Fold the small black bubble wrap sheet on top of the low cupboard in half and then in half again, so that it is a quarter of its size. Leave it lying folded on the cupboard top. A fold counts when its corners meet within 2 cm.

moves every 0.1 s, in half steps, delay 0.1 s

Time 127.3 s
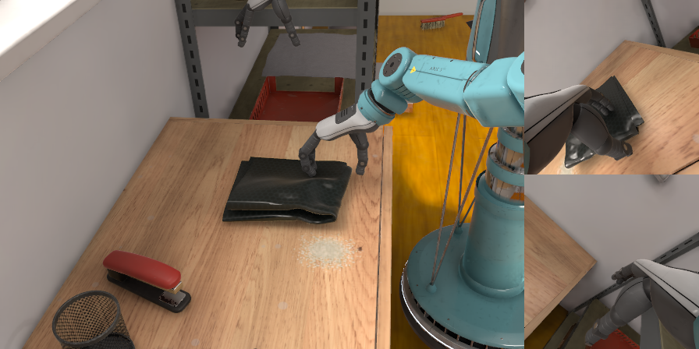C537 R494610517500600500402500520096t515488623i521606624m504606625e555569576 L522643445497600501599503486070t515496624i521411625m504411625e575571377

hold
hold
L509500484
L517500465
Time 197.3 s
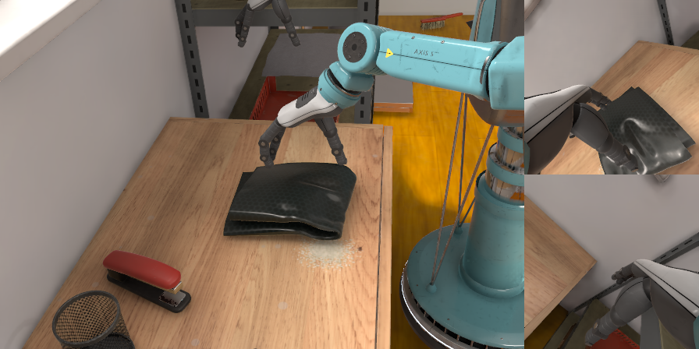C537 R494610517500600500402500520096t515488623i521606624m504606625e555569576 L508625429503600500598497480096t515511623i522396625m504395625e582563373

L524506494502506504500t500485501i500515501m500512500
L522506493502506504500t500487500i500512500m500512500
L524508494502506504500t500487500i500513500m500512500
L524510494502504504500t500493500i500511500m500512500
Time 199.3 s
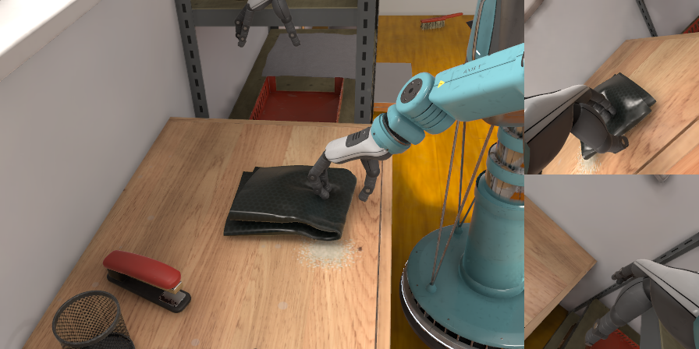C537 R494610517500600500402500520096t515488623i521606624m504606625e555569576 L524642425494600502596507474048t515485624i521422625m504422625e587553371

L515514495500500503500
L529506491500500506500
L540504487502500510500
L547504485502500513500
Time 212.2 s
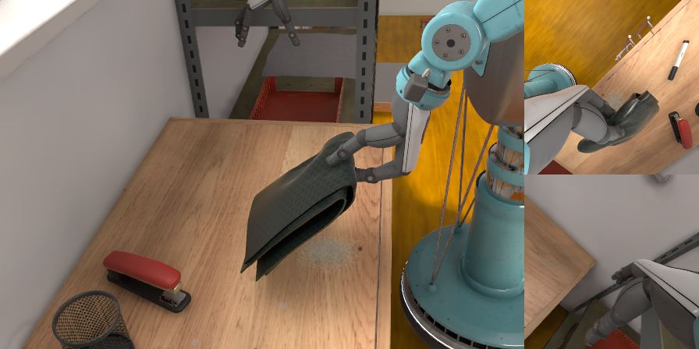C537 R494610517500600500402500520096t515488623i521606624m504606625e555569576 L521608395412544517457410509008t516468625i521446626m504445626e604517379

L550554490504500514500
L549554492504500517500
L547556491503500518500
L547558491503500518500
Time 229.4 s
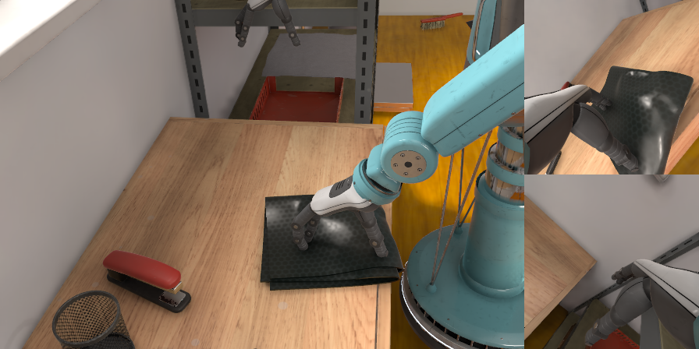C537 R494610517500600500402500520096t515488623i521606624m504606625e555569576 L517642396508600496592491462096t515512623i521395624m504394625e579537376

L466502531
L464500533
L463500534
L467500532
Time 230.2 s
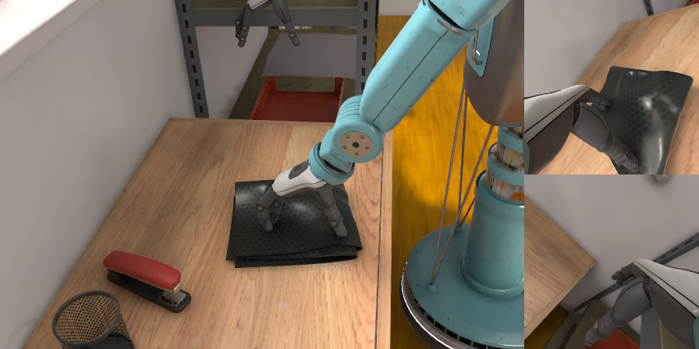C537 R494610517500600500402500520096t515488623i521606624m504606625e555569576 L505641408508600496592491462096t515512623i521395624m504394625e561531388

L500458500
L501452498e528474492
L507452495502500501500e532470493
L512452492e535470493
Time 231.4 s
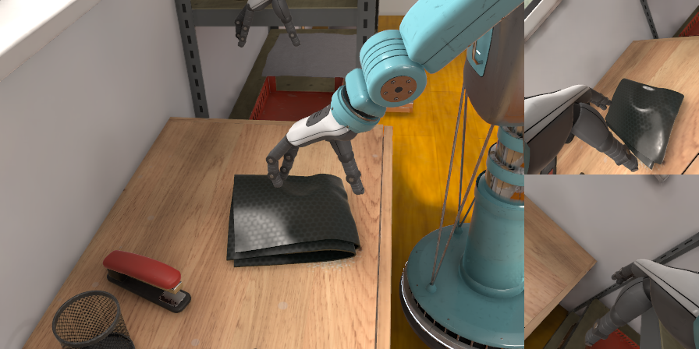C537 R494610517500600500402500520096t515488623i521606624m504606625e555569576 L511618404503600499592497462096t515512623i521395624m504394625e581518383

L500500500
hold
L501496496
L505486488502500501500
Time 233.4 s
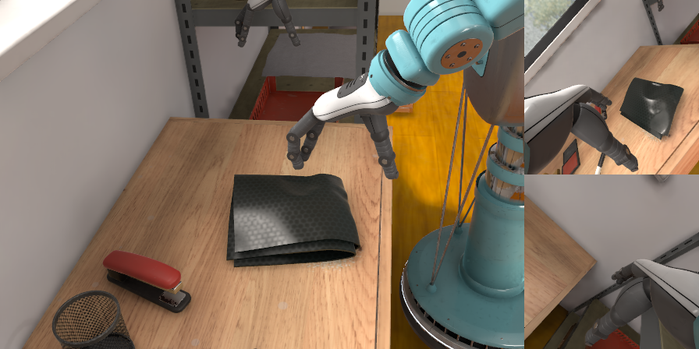C537 R494610517500600500402500520096t515488623i521606624m504606625e555569576 L519599388501600500592500462096t515512623i521395624m504394625e602517379

hold
hold
hold
hold
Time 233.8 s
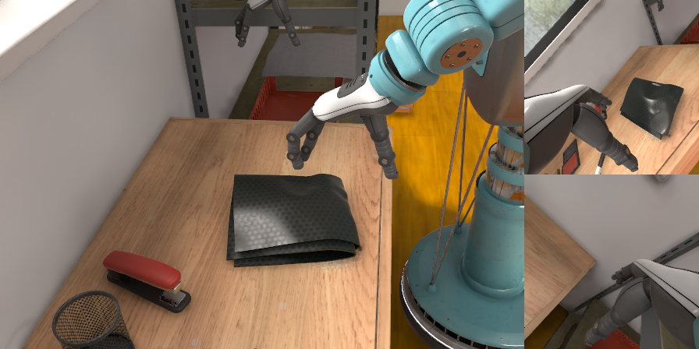C537 R494610517500600500402500520096t515488623i521606624m504606625e555569576 L519599388501600500592500462096t515512623i521395624m504394625e602517379

done
